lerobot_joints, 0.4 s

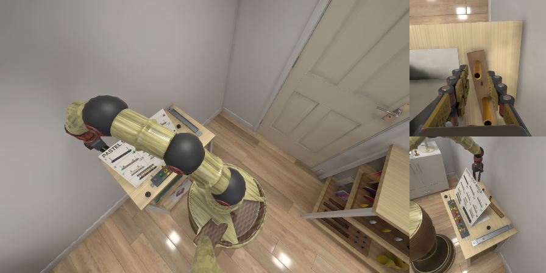R joints -20 42 21 67 0 49 -70, 702 248 921, 0 -1 -100, 100 1 0, 31. Torso joints 280. Base. Camera 25 145 1755, 33 -38 -86, -75 -67 1
{"j1.pos": -20.3, "j2.pos": 42.3, "j3.pos": 20.9, "j4.pos": 67.5, "j5.pos": -0.3, "j6.pos": 49.2, "j7.pos": -70.1, "grip.pos": 23, "t1.pos": 279.9, "forward.pos": 0.0, "left.pos": 0.0, "turn_left.pos": 0.0}

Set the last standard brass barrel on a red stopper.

{"j1.pos": -20.3, "j2.pos": 45.1, "j3.pos": 21.8, "j4.pos": 66.3, "j5.pos": -0.3, "j6.pos": 46.6, "j7.pos": -70.0, "grip.pos": 23, "t1.pos": 279.8, "forward.pos": 0.0, "left.pos": 0.0, "turn_left.pos": 0.0}
